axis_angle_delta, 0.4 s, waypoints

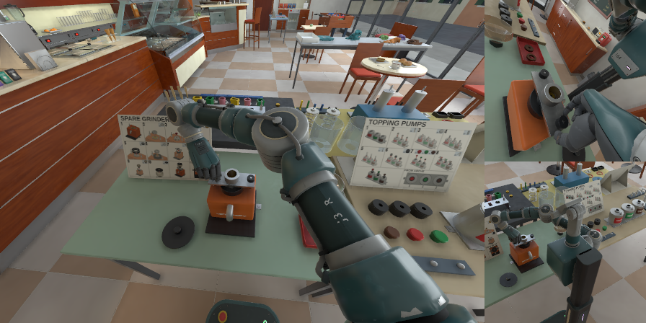R 480 145 201, -1 0 -100, -75 -66 1, 22, tips 15 21 124, 15 72 125, 7 44 74, -10 40 66, -22 39 59. Base. Head 6 46. Camera 135 8 637, 69 7 -72, 10 -99 0

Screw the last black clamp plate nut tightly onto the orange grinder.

position: 0.1 -0.1 -0.1; rotation: 0.03 -0.99 -0.10 0.4; gripper: 2.2; thumb: 0.0 0.0 0.0; index: 0.0 0.0 0.0; middle: 0.0 0.0 0.0; ring: 0.0 0.0 0.0; little: 0.1 0.0 0.0
base: 0.0 0.0 0.0
